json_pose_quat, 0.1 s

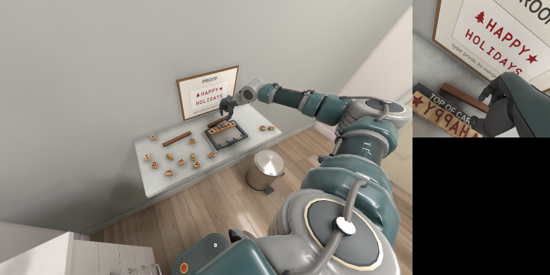R 549 -393 905, 0 10 -100, 100 4 0, 18, tips 15 24 124, 15 70 125, 7 43 71, -10 41 63, -22 40 57. Camera 119 -44 1383, 56 -31 -77, -49 -87 0
{"arm": {"position": [0.549, -0.393, 0.905], "rotation": [0.035, -0.691, -0.721, -0.034], "gripper": 0.018, "thumb": [0.015, 0.024, 0.124], "index": [0.015, 0.070, 0.125], "middle": [0.007, 0.043, 0.071], "ring": [-0.010, 0.041, 0.063], "little": [-0.022, 0.040, 0.057]}}

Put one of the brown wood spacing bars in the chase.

{"arm": {"position": [0.571, -0.382, 0.897], "rotation": [0.002, -0.676, -0.737, -0.003], "middle": [0.007, 0.043, 0.073], "ring": [-0.010, 0.041, 0.065], "little": [-0.022, 0.040, 0.058]}}
